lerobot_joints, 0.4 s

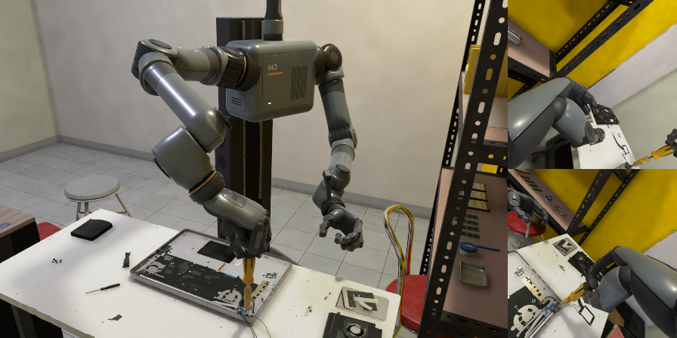R joints 71 89 -85 70 143 -53 -63, 592 -506 171, 3 4 -100, 76 65 5, 6, tips 17 30 123, 25 62 124, 6 45 63, -14 43 56. L joints 23 4 -48 81 132 21 -19, 561 -226 81, 32 -95 -4, -94 -32 9, 40, tips 16 -18 123, 26 -75 124, 6 -75 124, -13 -40 67. Torso joints 607. Camera 1070 -866 582, -73 57 -38, 61 79 1
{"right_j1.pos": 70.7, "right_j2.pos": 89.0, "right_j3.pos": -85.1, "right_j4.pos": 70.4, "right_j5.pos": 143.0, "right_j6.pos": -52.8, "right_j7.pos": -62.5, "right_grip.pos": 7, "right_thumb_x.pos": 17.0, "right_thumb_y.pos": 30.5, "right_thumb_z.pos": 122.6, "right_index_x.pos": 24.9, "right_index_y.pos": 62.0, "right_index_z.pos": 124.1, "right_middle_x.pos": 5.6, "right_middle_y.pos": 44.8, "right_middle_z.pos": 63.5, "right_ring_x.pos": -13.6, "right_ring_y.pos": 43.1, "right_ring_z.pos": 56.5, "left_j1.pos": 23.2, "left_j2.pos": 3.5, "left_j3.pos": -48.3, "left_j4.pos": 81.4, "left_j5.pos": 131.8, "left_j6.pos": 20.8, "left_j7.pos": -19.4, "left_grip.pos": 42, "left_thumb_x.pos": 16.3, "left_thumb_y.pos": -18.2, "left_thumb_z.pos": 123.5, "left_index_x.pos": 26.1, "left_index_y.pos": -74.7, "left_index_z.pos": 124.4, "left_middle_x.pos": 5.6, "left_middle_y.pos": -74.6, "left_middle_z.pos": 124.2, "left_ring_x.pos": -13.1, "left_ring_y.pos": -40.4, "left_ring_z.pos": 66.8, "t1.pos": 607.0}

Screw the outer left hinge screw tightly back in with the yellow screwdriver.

{"right_j1.pos": 75.3, "right_j2.pos": 96.6, "right_j3.pos": -93.7, "right_j4.pos": 87.8, "right_j5.pos": 124.8, "right_j6.pos": -32.8, "right_j7.pos": -27.8, "right_grip.pos": 0, "right_thumb_x.pos": 21.2, "right_thumb_y.pos": 45.4, "right_thumb_z.pos": 118.3, "right_index_x.pos": 23.9, "right_index_y.pos": 46.5, "right_index_z.pos": 118.3, "right_middle_x.pos": 5.6, "right_middle_y.pos": 44.8, "right_middle_z.pos": 63.5, "right_ring_x.pos": -13.5, "right_ring_y.pos": 43.2, "right_ring_z.pos": 56.5, "left_j1.pos": 23.3, "left_j2.pos": 3.4, "left_j3.pos": -48.3, "left_j4.pos": 81.3, "left_j5.pos": 131.8, "left_j6.pos": 20.8, "left_j7.pos": -19.4, "left_grip.pos": 42, "left_thumb_x.pos": 16.4, "left_thumb_y.pos": -18.2, "left_thumb_z.pos": 123.5, "left_index_x.pos": 25.6, "left_index_y.pos": -74.6, "left_index_z.pos": 124.4, "left_middle_x.pos": 5.6, "left_middle_y.pos": -74.0, "left_middle_z.pos": 124.1, "left_ring_x.pos": -13.3, "left_ring_y.pos": -40.6, "left_ring_z.pos": 66.1, "t1.pos": 606.9}
